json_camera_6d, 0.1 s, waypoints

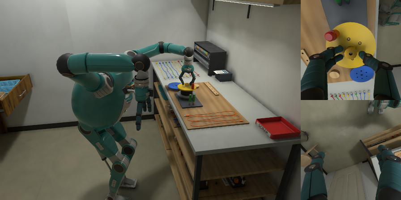R -30 72 952, 2 89 45, 22 -44 87, 126, tips 0 -75 146, 12 74 147, -12 74 147. L 274 -127 1690, 3 89 45, -100 -1 9, 38, tips 0 28 145, 12 -27 146, -12 -27 146. Base. Camera 785, -2 -89 -45
{"right": {"position": [-0.030, 0.072, 0.952], "rotation": [-0.974, -0.079, 0.211, 0.224, -0.440, 0.869], "gripper": 0.126, "thumb": [0.000, -0.075, 0.146], "index": [0.012, 0.074, 0.147], "middle": [-0.012, 0.074, 0.147]}, "left": {"position": [0.274, -0.127, 1.690], "rotation": [-0.082, 0.450, -0.889, -0.996, -0.012, 0.085], "gripper": 0.038, "thumb": [0.000, 0.028, 0.145], "index": [0.012, -0.027, 0.146], "middle": [-0.012, -0.027, 0.146]}, "base": [0.000, 0.000, 0.000]}

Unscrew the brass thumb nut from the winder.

{"right": {"position": [-0.030, 0.072, 0.952], "rotation": [-0.974, -0.079, 0.211, 0.224, -0.440, 0.869], "gripper": 0.126, "thumb": [0.000, -0.075, 0.146], "index": [0.012, 0.074, 0.147], "middle": [-0.012, 0.074, 0.147]}, "left": {"position": [0.274, -0.126, 1.690], "rotation": [-0.249, 0.440, -0.863, -0.968, -0.088, 0.234], "gripper": 0.038, "thumb": [0.000, 0.028, 0.145], "index": [0.012, -0.027, 0.146], "middle": [-0.012, -0.027, 0.146]}, "base": [0.000, -0.001, -0.001]}
